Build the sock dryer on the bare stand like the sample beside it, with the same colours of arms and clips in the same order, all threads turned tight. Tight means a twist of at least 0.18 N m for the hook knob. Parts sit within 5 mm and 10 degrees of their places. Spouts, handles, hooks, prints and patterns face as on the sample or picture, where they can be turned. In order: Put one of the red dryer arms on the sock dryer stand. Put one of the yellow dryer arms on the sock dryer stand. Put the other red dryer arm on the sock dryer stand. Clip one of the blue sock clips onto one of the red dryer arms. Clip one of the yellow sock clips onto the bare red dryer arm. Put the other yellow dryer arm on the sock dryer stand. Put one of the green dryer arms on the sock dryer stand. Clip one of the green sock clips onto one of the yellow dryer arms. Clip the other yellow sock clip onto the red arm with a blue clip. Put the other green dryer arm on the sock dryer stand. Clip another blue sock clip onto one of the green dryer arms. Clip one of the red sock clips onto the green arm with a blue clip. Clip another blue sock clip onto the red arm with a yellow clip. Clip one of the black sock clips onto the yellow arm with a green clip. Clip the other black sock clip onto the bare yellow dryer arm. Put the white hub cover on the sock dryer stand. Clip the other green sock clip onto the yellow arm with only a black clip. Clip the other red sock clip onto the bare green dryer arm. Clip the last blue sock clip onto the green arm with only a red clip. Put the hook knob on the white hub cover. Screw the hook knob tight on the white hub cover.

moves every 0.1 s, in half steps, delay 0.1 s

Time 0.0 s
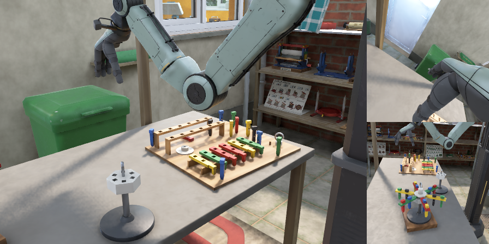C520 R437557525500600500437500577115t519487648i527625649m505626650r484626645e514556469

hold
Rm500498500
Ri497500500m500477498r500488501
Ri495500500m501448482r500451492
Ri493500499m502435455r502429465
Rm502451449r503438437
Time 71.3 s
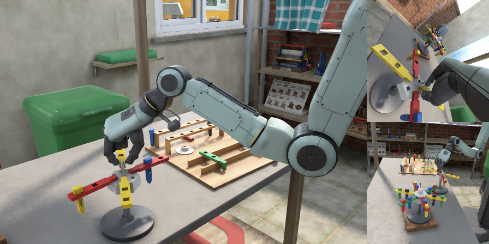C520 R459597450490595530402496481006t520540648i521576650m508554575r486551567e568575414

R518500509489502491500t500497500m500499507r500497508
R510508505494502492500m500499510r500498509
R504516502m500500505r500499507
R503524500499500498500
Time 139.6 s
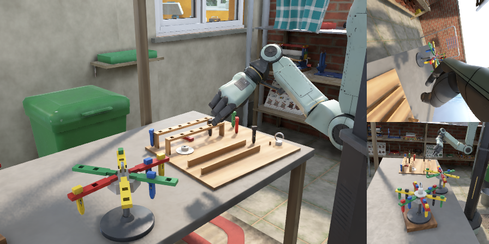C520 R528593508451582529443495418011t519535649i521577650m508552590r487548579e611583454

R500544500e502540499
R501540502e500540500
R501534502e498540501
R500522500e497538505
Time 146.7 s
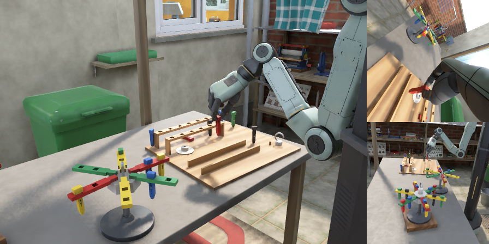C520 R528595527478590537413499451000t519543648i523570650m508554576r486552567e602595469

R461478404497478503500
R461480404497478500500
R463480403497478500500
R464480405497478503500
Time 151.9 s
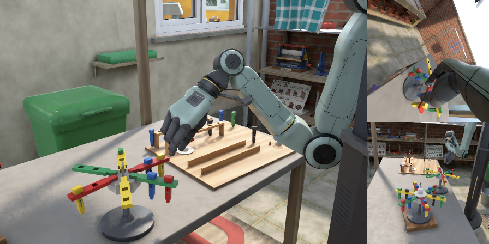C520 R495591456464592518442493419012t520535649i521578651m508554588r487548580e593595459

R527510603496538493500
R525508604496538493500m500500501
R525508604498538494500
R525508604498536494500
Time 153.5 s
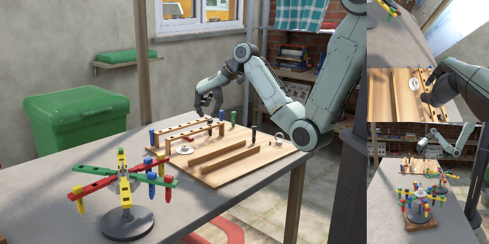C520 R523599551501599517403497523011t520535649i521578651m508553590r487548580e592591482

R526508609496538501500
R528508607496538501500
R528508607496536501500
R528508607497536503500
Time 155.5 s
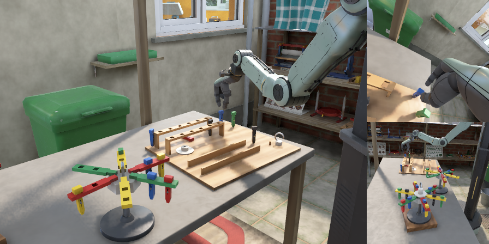C520 R544614625500600500456500590011t520535649i521578651m508553590r487548580e589571519

R499524498
R497524500500502500500t499501500i500496499
R499524498t500505500i501493500
R500518500
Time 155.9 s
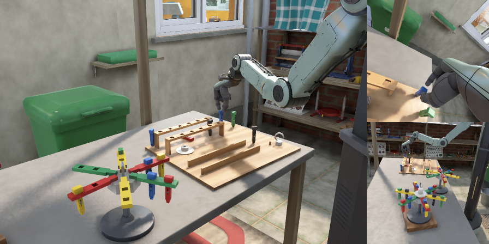C520 R543619624500600500458500591011t520535649i521577650m508553590r487548580e588572518

Rt500504500i500495500
R500502500t500504500i501494500
Rt499500500i500498500
Rt500507498i501491497m500500498r500500499
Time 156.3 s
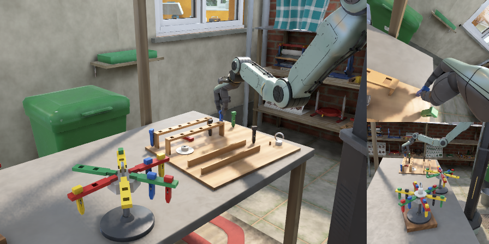C520 R543622624500600500458500591003t520539649i522570651m508553590r487548580e588572518

Rt501515495i502485494m500499496r500500496
Rt503521493i504480492
Ri503482493m500500496r500500496
Rt503520493i503481492m500500496r500500497
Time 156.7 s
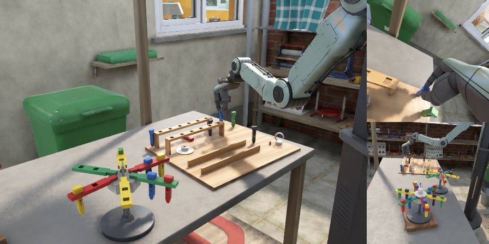C520 R543622624500600500458500591001t519540648i522569650m508552587r487548576e588572518

Ri502480492m500500496r500500497
R503498500m500500496r500501497
Rm500500496r500501497
hold
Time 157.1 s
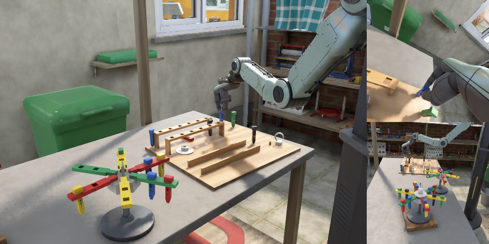C520 R544622624500600500458500591001t519541648i522569650m508552582r487548573e589572518

Rm500500496r500501497
hold
R500492500
R500480500m500501498r500501498
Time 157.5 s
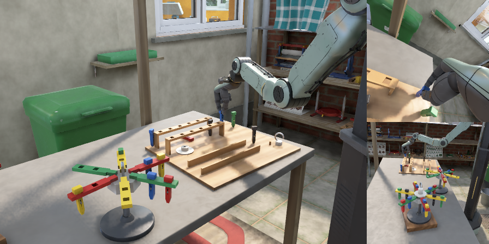C520 R544622624500600500458500591001t519541648i522569650m508553578r487550569e589572518

R495460491
R486438478
R476430460500498500500
R465434440
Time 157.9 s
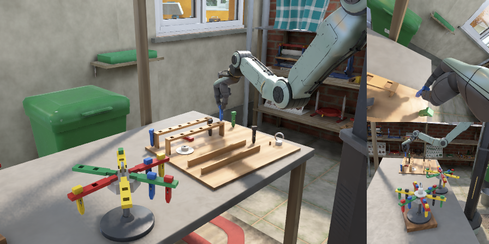C520 R542613622499600500458499591001t519541648i522569650m508554576r487551568e588573517

R458444425499496498500
R455452418
R452462415499496498500
R451470413
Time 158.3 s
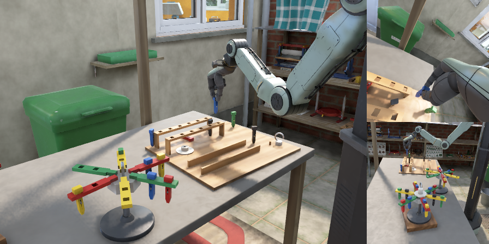C520 R534600607500600501456499590001t519541648i522569650m508554576r487551567e585577510

R448474410498496501500
R450478409498496501500
R450480409497496500500
R447482409499496498500
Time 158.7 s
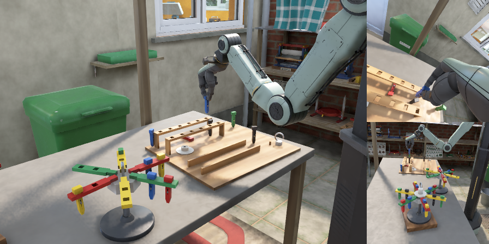C520 R522594588499600502454498589001t519541648i522569650m508554576r487551567e581581501

R448484410499496498500
R448486408497496500500
R451484408498496501500
R451484408500496500500
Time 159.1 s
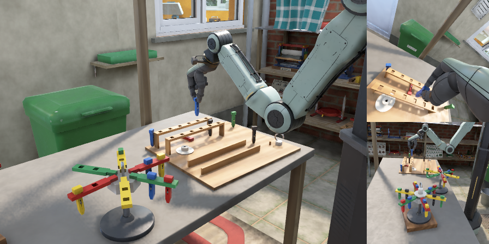C520 R509589565499600502452498587001t519541648i522569650m508554576r487551567e576584490

R452486409t504520494i503481493r500501500
R452486409497496500500
R452486409498496501500
R454488408500496500500
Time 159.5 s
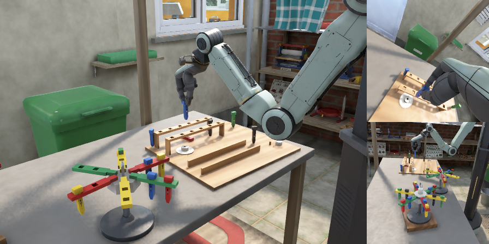C520 R500586548499600502450498586001t519541648i521569650m508554576r487552567e572585484

R455488407500496500500
R454488408498496501500
R454488408497496500500
R455488407499496498500
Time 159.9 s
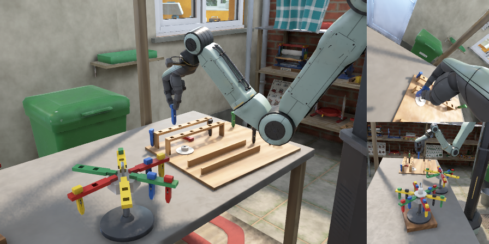C520 R489584527499600502447497585001t520541648i521569650m508554576r487552567e567585475

R457488408500496500500
R455490407498496501500
R457490405498496501500
R458490407500496500500
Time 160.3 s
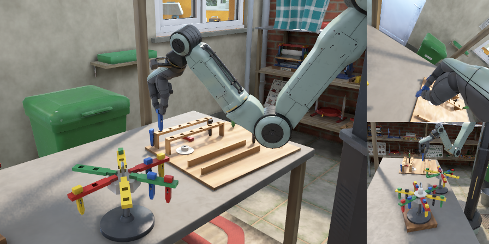C520 R477581503499600502445498583001t520541648i521569650m508554576r487552567e559583465

R457490408500496500500
R458492407
R458490407498496501500
R458492407
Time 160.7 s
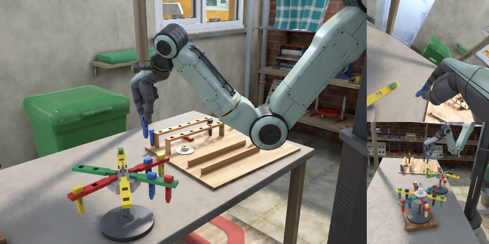C520 R467579482499600503443497582001t520541648i521569650m508554576r487552567e553579456

R459492404500496500500
R459492404500496500500
R460492406498496501500
R460492406498496501500
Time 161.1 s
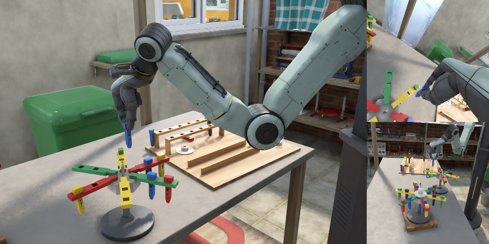C520 R459577464499600503441497581001t520541648i521569650m508554576r487552567e547575448

R460494406500496500500
R460498406501496502500
R462508412500496503500
R467520421498496501500
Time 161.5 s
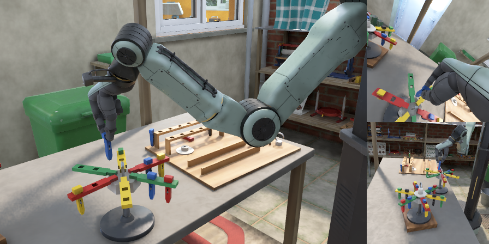C520 R449576443498600503439496579001t520541648i521569650m508554576r487552567e541568438

R475528443
R490530472
R498522494
R500510500
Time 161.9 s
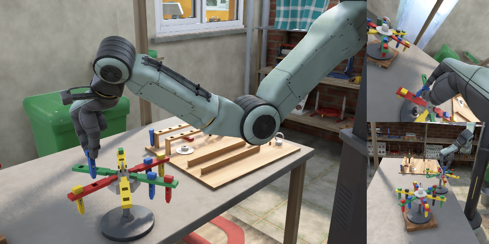C520 R444582430498600503438496578001t520541648i521569650m508554576r487552567e540565432

hold
hold
hold
R501500502
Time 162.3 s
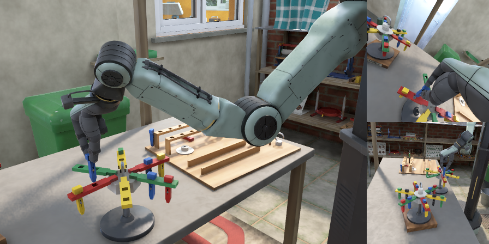C520 R444583429498600503438496578001t520541648i521569650m508554576r487552567e540565432

hold
hold
hold
R503506500497500500500
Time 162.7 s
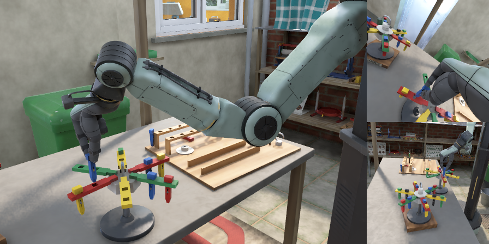C520 R444583430498600503438496578001t520541648i521569650m508554576r487552567e540565432

R504512502496502498500
R504516502
R501520502
R500526500
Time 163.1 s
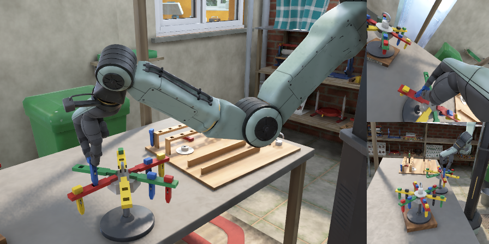C520 R444586430499600501438498579001t520541648i521569650m508554576r487552567e541566433

R500532500
R502540499
R502546499
R501542502
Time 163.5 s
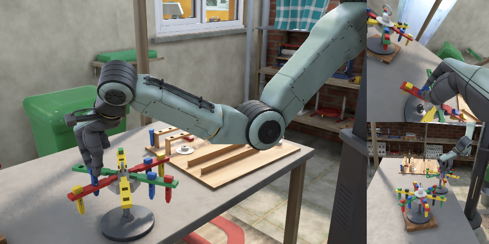C520 R444594430499600501438498579001t520541648i521569650m508554576r487552567e543568433

R501532502t503514495i502485494
R500518500t501505499i501495499
R500510500t500499500i500501500
hold
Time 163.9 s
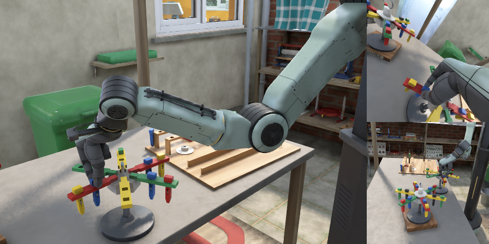C520 R444600430499600501438498579002t520541649i521570651m508554576r487552567e545570434

Ri500501500
Rt500499500
Rt500497500i499503500
Rt500494500i499507499m500499503r500499503
